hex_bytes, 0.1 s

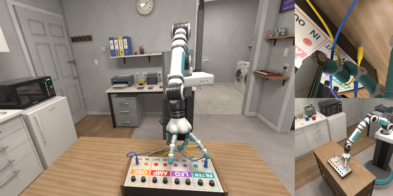R 115 421 488, 4 96 -27, 98 -9 -18, 69, tips 0 1 122, 113 -37 129, 9 -3 135, -69 95 130, -112 -36 129. Base. Camera 505, -2 33 95, 100 7 0

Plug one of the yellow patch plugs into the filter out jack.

76E88680C7AB78D754901800800800800800800800800800800800800800800800800800800
